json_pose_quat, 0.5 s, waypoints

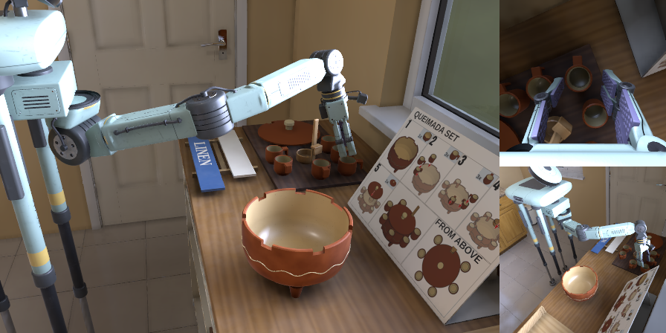R 945 -44 107, 30 -13 -95, -38 -93 0, 59. Base. Camera 420 -1077 629, 20 86 -47, 97 -22 1
{"arm": {"position": [0.945, -0.044, 0.107], "rotation": [0.033, 0.968, -0.191, 0.161], "gripper": 0.059}, "base": [0.000, 0.000, 0.000]}

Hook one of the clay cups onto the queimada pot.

{"arm": {"position": [0.951, -0.041, 0.082], "rotation": [0.018, 0.974, -0.078, 0.213]}}
